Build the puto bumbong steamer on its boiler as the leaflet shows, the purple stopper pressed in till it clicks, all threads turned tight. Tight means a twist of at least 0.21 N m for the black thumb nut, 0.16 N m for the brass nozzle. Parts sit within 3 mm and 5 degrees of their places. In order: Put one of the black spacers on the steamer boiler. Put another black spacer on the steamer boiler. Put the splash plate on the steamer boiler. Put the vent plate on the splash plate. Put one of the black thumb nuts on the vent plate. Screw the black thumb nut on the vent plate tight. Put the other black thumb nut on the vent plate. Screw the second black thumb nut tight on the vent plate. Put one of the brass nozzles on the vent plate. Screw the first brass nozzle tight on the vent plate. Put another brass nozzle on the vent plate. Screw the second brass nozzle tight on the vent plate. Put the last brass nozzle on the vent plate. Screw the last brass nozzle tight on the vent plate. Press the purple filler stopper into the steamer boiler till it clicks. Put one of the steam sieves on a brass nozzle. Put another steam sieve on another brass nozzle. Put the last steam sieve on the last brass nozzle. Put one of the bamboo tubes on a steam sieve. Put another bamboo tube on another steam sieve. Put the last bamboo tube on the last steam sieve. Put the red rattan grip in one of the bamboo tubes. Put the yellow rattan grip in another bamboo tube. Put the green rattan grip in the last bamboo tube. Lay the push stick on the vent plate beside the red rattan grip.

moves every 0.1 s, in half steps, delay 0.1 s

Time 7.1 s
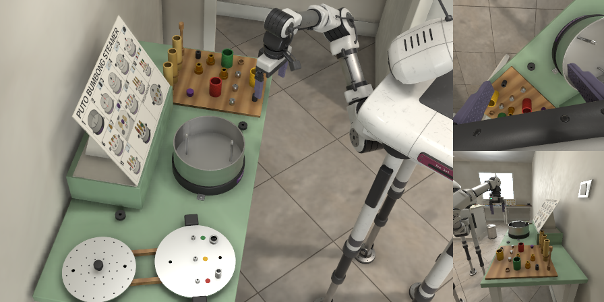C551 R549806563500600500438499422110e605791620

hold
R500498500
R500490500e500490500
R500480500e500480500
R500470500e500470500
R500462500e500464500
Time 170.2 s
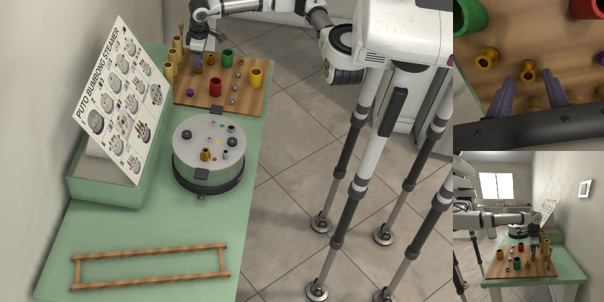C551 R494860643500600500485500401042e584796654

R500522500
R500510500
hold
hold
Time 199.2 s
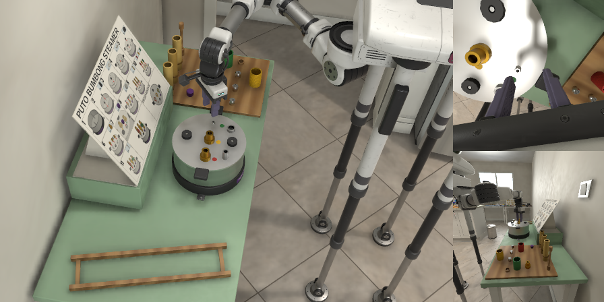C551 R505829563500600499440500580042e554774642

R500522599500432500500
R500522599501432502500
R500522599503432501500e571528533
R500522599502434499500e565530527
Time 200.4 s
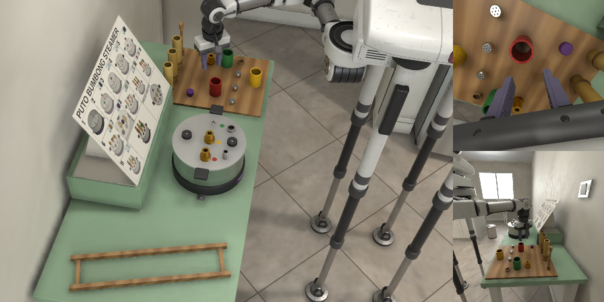C551 R505843627500600499416500445042e592787656

R499518587501440502500
R500518580502444499500
R499514569502452499500
R498512558501460502500e504510500
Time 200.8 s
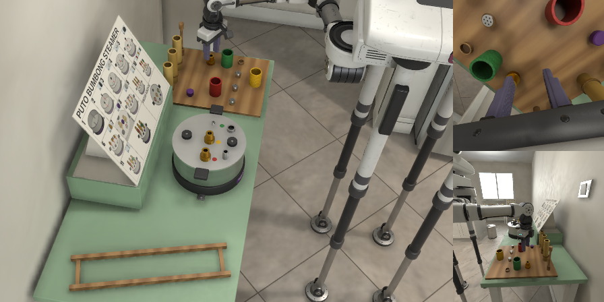C551 R505847646500600499447500415042e595787656

R500514547501468502500e509514500
R501518535500476500500
R500522520502486499500
R500522509502494499500
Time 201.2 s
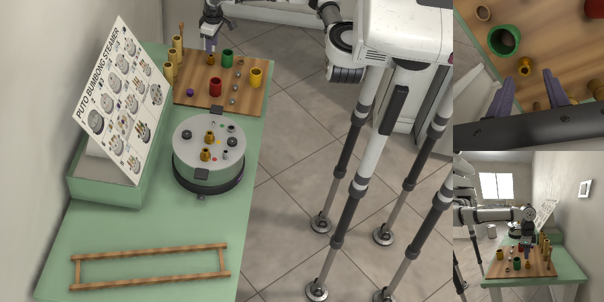C551 R505851655500600499467499406042e596790656

R499514503
R500506500
hold
R500500500
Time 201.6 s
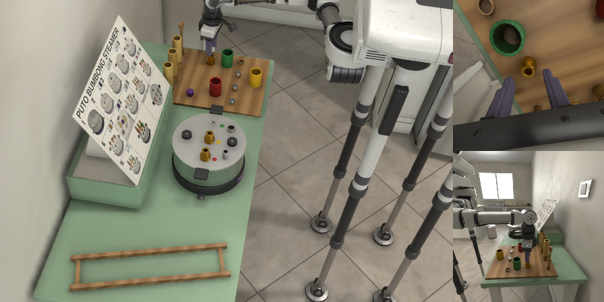C551 R505853656500600500468500405042e595791656

hold
hold
R500514500
R498532501
R498542501
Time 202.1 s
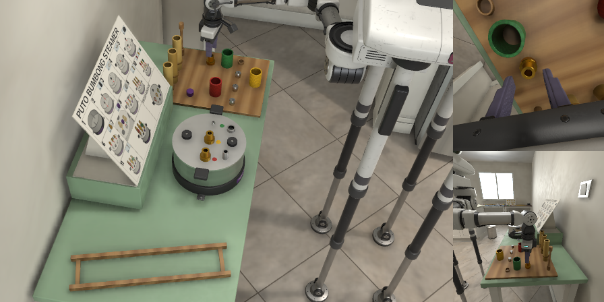C551 R505857656500600500468500405042e595792656

R500540500
R500530500501500502500
R500520500
R501512502
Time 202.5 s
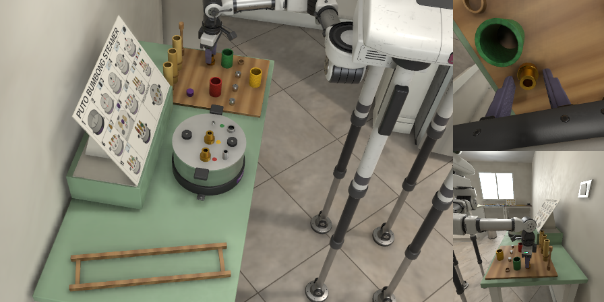C551 R505863656500600500468500405042e595796656

hold
R500500500
R500498500500500500460
R500498500500500500460
R500500500500500500460
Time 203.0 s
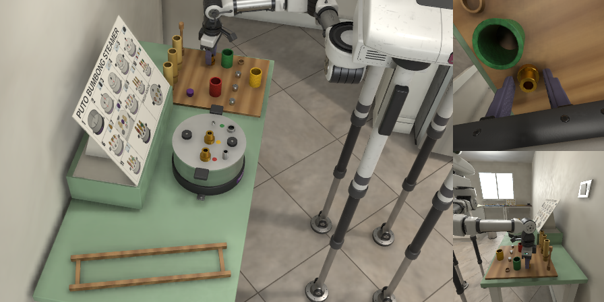C551 R505864656500600500468500405038e595796656

R500500500500500500462
hold
hold
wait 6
R499478494500498500500
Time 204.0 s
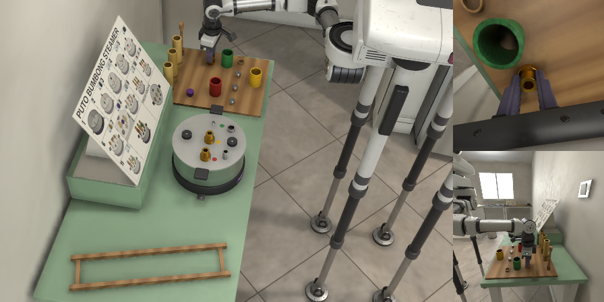C551 R505864656500600500468500405022e595796656

R501456484500494500500
R502446462500486500500
R502450437500478500500
R503452417500472500500e494480501
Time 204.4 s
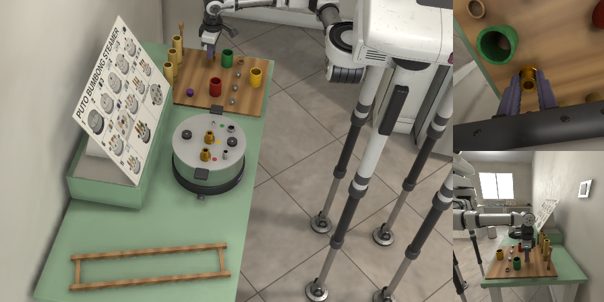C551 R505854648499600501477500403022e595790656

R504454405499468498500e487484500
R503456402499466498500
R503458402498466501500
R504460399498466501500
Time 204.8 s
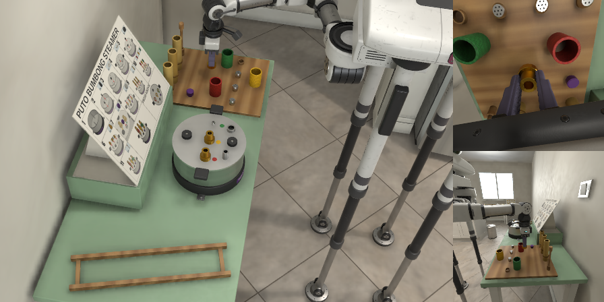C551 R505844627499600500502500400022e592786656

R504464399500466500500
R503466397499464498500
R504466399499464498500
R505466398500466500500
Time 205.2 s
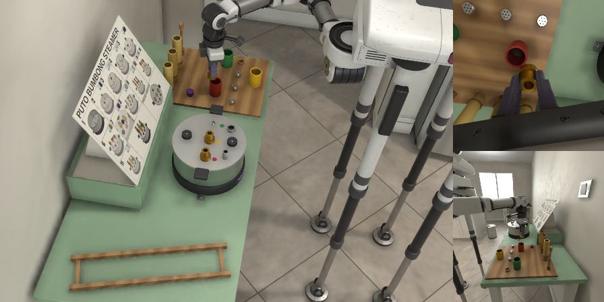C551 R506837605500600500528500404022e582782654

R505466398500466500500e439488482
R504466399500466500500
R503468397500466500500
R503468397498464501500
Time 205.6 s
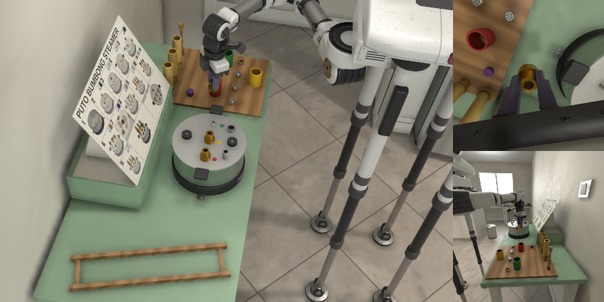C551 R507830583499600501551501414022e568778650

R504470399497464499500
R503472403500466500500
R502476411500470500500
R502486424500476500500
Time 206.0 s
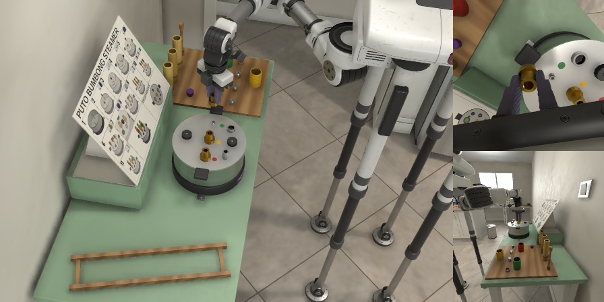C551 R507824562499600500571501430022e552774640

R502496442500480500500
R501508464498488501500
R501518484498494501500
R502514495
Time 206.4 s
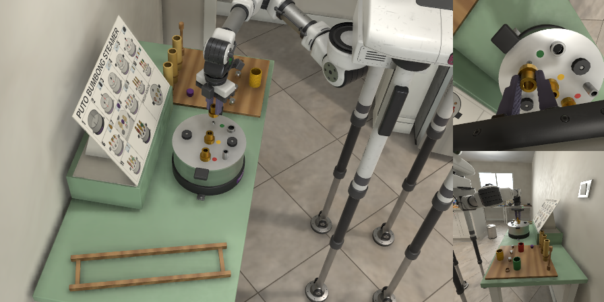C551 R508825553499600500578501437022e545775636

hold
R500500500
hold
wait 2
R498516501499500498500
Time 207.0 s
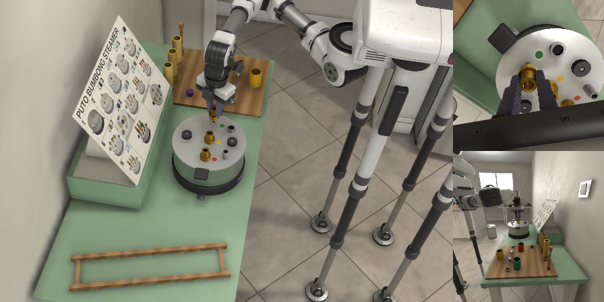C551 R508826553499600500578501438022e545775636

R498530501
R498532501
R500524500
R500518500
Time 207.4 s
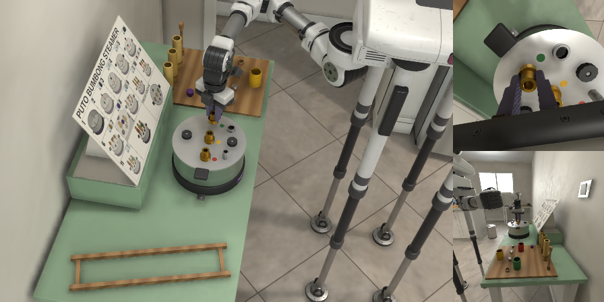C551 R507832553500600499578500438022e545778636

R500514500
R500508500
hold
R500502500
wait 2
R500502500500544500500
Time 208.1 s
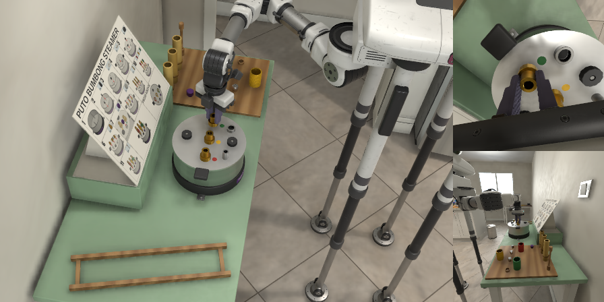C551 R507834553500600500578500438022e545779636

R500502500500590500500
R500502500500610500500
R500502500502610499500
R500502500500610500500e499492498
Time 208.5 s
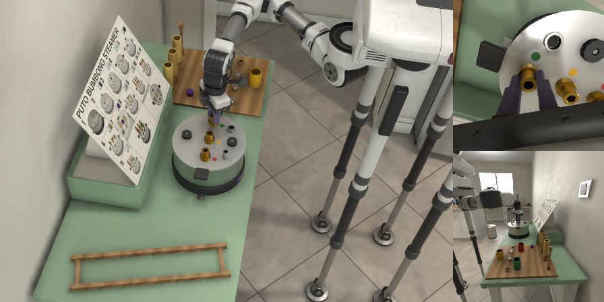C551 R507834553500600500526500404022e545776636

R500502500500610500500
R500502500500610500500
R500502500500610500500
R500502500499610498500
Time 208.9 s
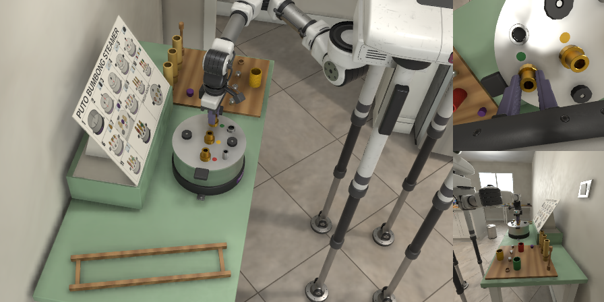C551 R507834553500600500448500415022e545773636

R500502500500610500500
R500502500500610500500
R500500500500610500500
R500500500500610500500
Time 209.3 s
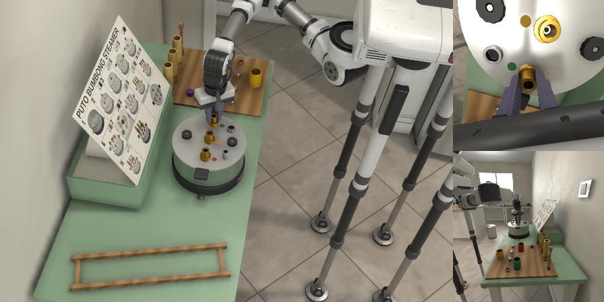C551 R507834553500600500402500480022e546769635

R500500500500610500500
R500500500500610500500
R500500500499610498500
R500500500499610498500
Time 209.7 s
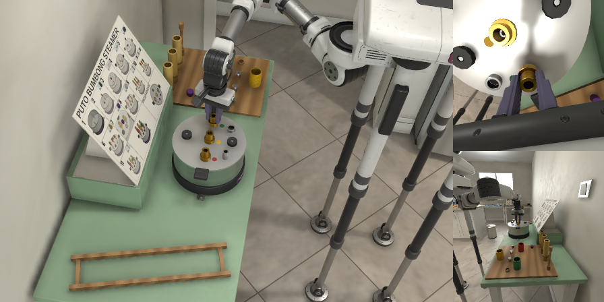C551 R507834553500600500419500558022e546765634

R500500500499608498500e503484496
R500500500499608498500
R500500500499610498500
R500500500502610499500
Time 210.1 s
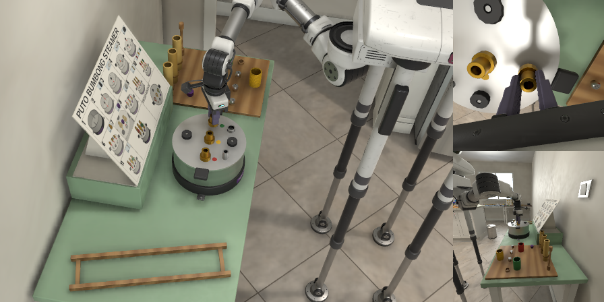C551 R507834553500600500486500599022e547760633

R500500500502610499500
R500500500501610497500e500498500
R500500500502610499500e495518504
R500500500502610499500
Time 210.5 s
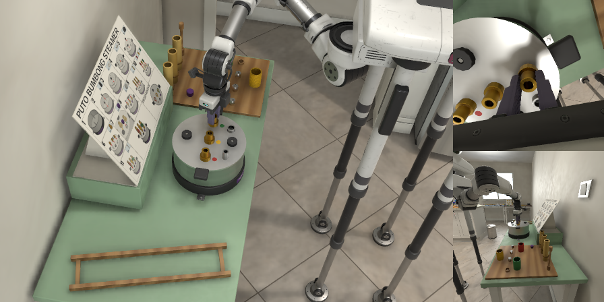C551 R507834553500600500563500578022e547758633

R500500500502610499500
R500500500502610499500
R500500500500602500519
R500500500500564500500
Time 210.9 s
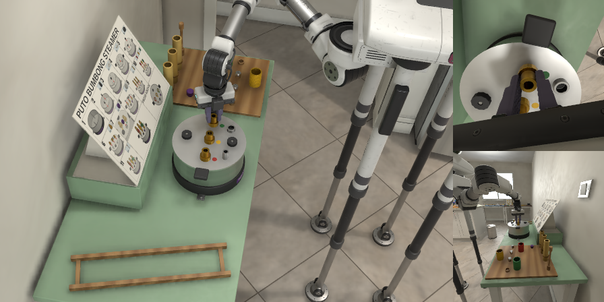C551 R507834553500600500600500508022e548753631

R500500500502524499500
hold
hold
hold
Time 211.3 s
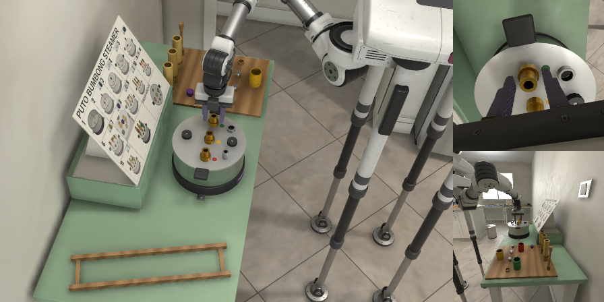C551 R507834553500600500599500488041e548752630

R500500500500492500500
R500500500500456500500
R500500500500416500500
R500500500498396501500e497536512
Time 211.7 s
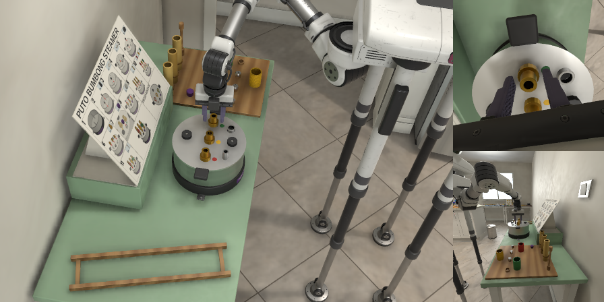C551 R507834553500600500599500511041e547754631

R500500500497392499500
R500502500500392500500
R500502500500392500500
R500504500500392500500
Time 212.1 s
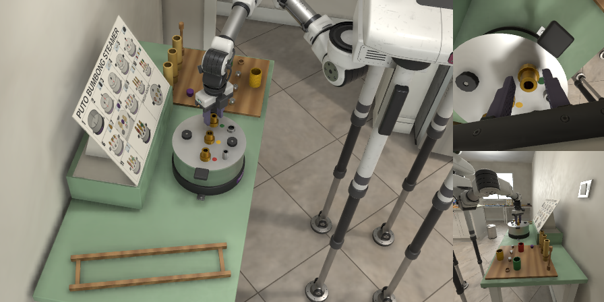C551 R507834553500600500561500579041e547761633

R500504500500392500500
R500502500500392500500
R500502500500392500500
R500502500498392501500
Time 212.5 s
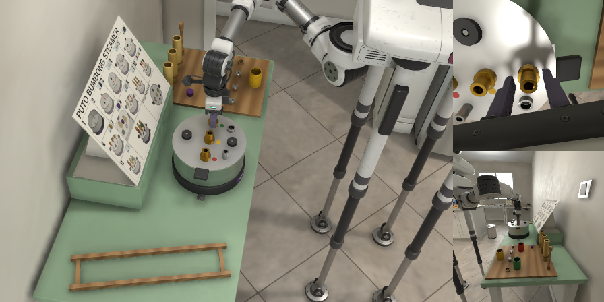C551 R507835553500600500486500599041e546765634

R500504500498392501500
R500504500500392500500e496530506
R500502500500392500500
R500502500500392500500
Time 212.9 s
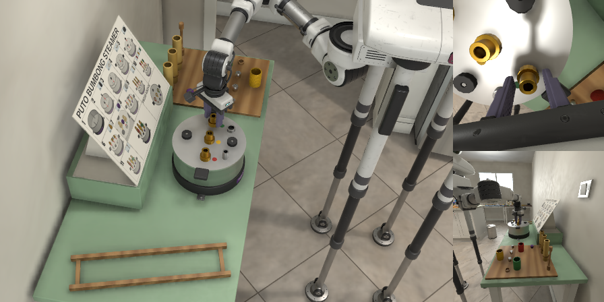C551 R507836553500600500419500558041e545771635

R500504500500392500500
R500502500500392500500
R500502500500392500500
R500502500498392501500
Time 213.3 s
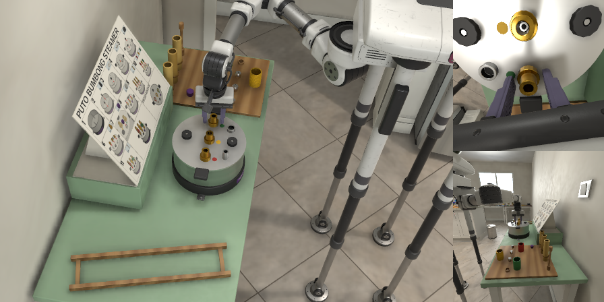C551 R507836553500600500402500481041e545774635

R500504500498392501500
R500504500500392500500
R500504500500392500500
R500502500500392500500e496520497
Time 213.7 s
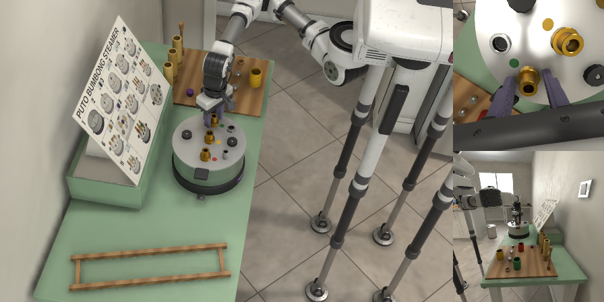C551 R507837553500600500445500416041e545777636

R500502500500392500500
R500502500500392500500
R500502500500392500500
R500502500500392500500
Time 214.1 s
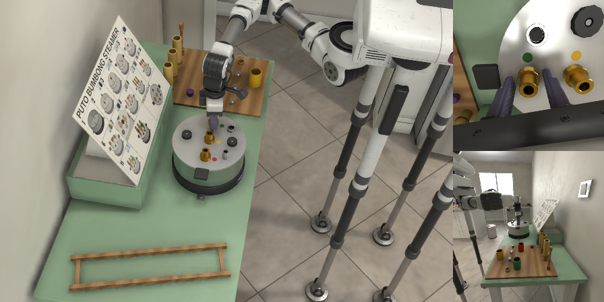C551 R507837553500600500523500403041e545780636

R500502500500400500460
R500500500500438500500
R500500500500478500500
hold
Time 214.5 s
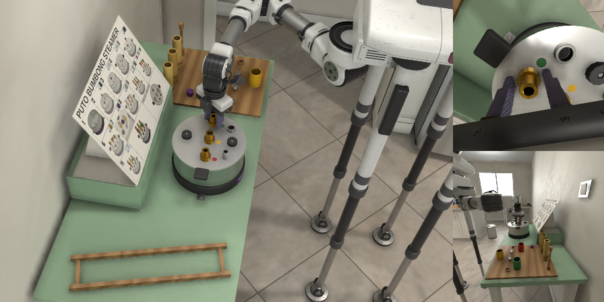C551 R507838553500600500572500431032e545781636

hold
hold
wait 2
R500500500500544500500
R500500500500588500500
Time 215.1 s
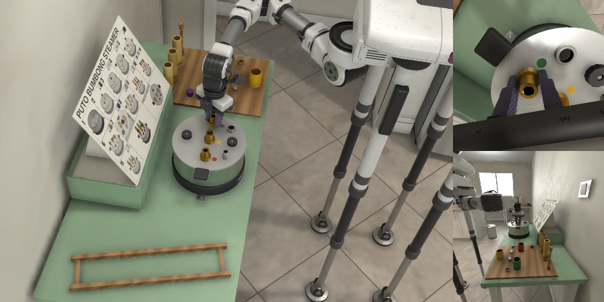C551 R507838553500600500570500428030e545780636

R500500500500606500500e499498498
R500500500500608500500
R500500500500608500500
R500500500502608499500
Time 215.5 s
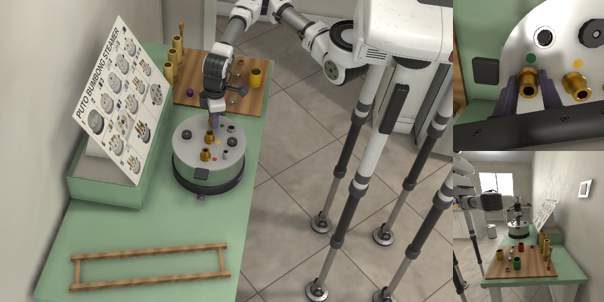C551 R507838553500600499499499400030e545779636

R500500500502608499500
R500500500502608499500
R500500500502608499500
R500500500502608499500
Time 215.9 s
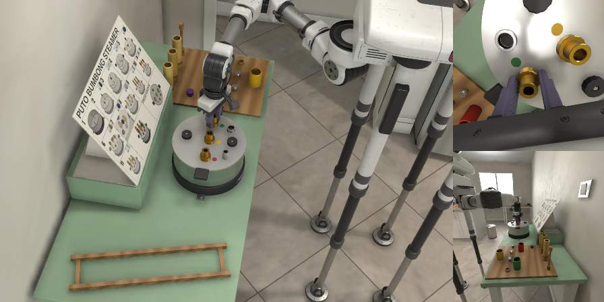C551 R507838553500600499427499432030e545777636

R500500500502608499500
R500500500502608499500
R500500500501608497500
R500500500501608497500
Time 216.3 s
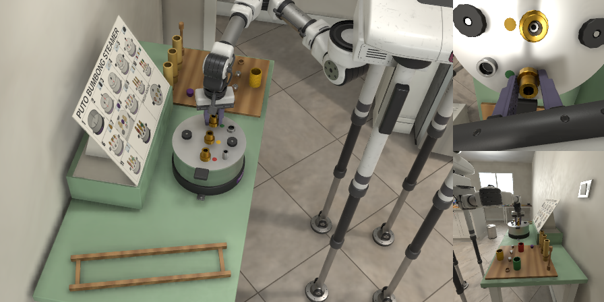C551 R507838553499600500400499505030e545774636

R500498500499610498500
R500498500499610498500
R500498500499608498500
R500498500499608498500e500492496
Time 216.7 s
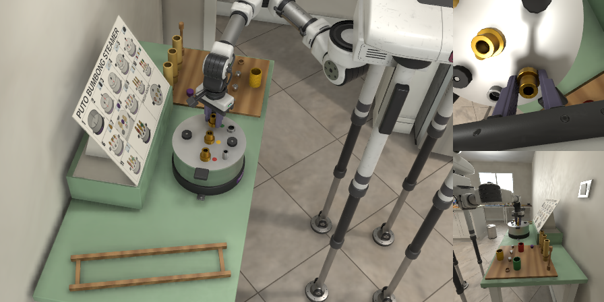C551 R507838553499600500435500576030e545770635

R500498500499608498500
R500498500499608498500
R500498500499608498500
R500498500500608500500
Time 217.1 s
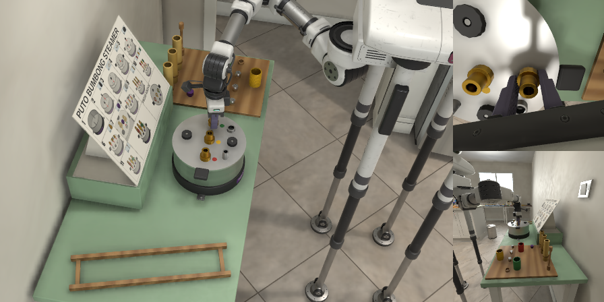C551 R507838553500600500509500600030e546767635

R500498500500608500500
R500498500500608500500
R500498500500608500500
R500498500500608500500e504484498
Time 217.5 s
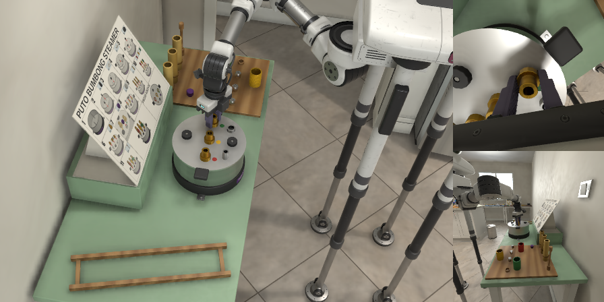C551 R507838553500600500578500562030e546762634

R500498500500608500500
R500498500499600498511
R500498500500564500500
R500498500500524500500
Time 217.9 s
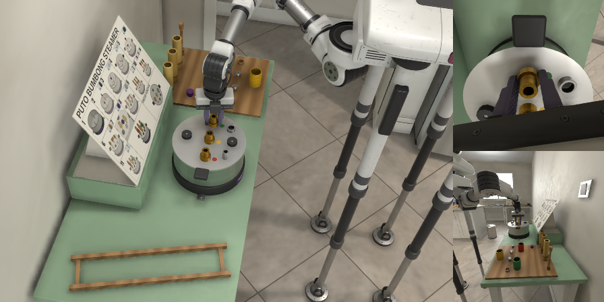C551 R507838553500600500600500493030e546759633

hold
hold
hold
R500500500500492500500
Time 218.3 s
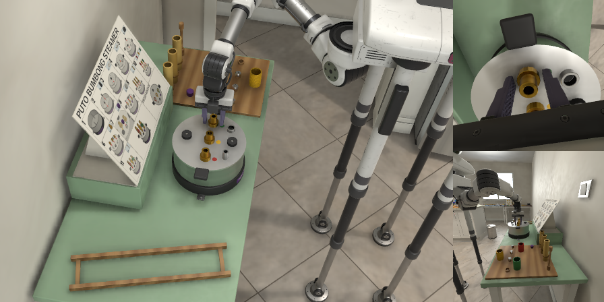C551 R507838553500600500599500488041e546759633

R500500500500456500500
R500500500500416500500
R500500500500398500500
R500500500500394500500e495528504
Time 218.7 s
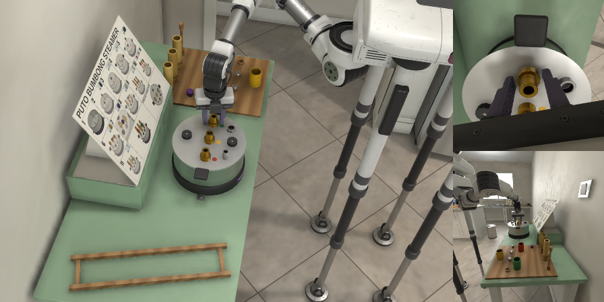C551 R507838553500600500595500530041e546762633

R500500500500394500500
R500500500500394500500
R500500500500394500500
R500500500500394500500
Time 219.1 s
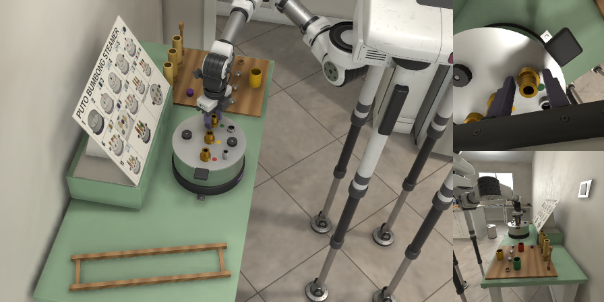C551 R507838553500600500546500589041e546766634

R500500500500394500500
R500500500498394501500
R500500500498394501500
R500500500500394500500
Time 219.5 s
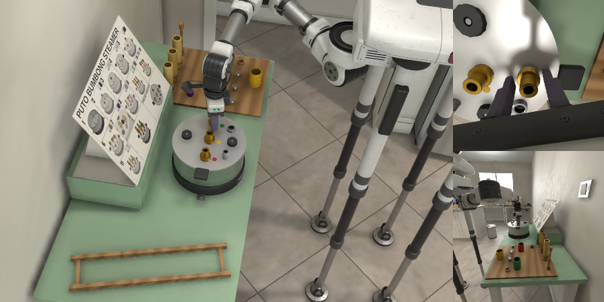C551 R507838553500600500469500595041e546770635

R500500500500394500500e496522500
R500500500500394500500
R500502500500394500500
R500502500500394500500
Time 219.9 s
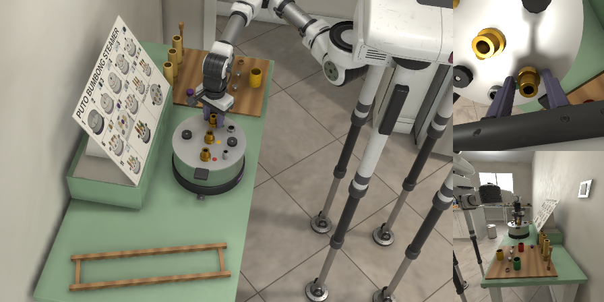C551 R507838553500600500411500545041e545773635

R500500500500394500500
R500500500500394500500
R500500500500394500500
R500500500500394500500e502514504
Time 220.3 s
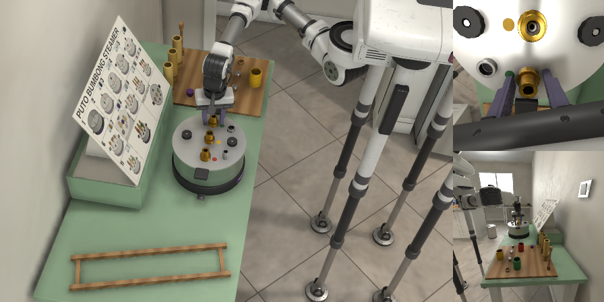C551 R507838553500600500405500468041e545775636

R500500500500392500500
R500500500499392498500
R500498500499394498500
R502500499500394500500
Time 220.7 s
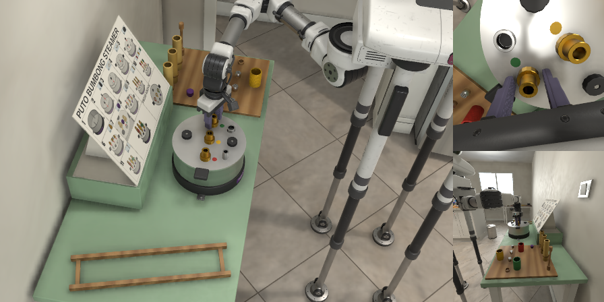C551 R507838553500600500457500410041e545778636

R500500500500394500500
R500500500500394500500
R500500500498394501500
R500500500498402501460
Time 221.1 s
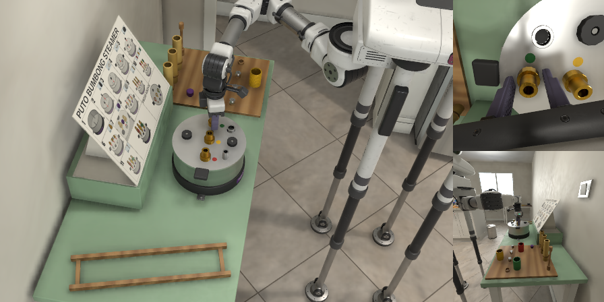C551 R508838553500600500534500406041e545780636

R500502500500438500500
hold
hold
R500502500500500500500
